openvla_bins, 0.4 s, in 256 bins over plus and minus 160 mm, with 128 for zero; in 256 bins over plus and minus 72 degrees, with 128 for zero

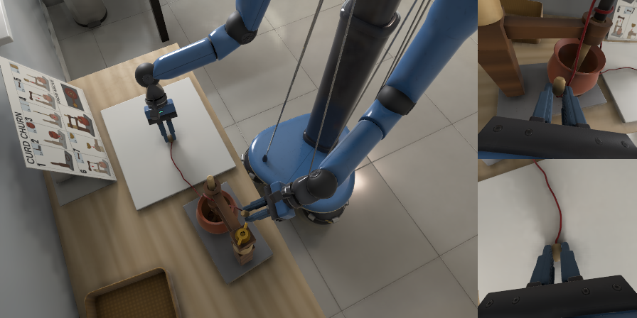R -236 -77 1177, 19 80 57, -94 31 -13, 16. L 31 153 964, -80 40 45, -20 -88 44, 19. Base. Camera 1054, -2 -44 -90

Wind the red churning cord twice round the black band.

128 128 128 128 128 128 91 128 128 128 128 128 128 91 128 128 128
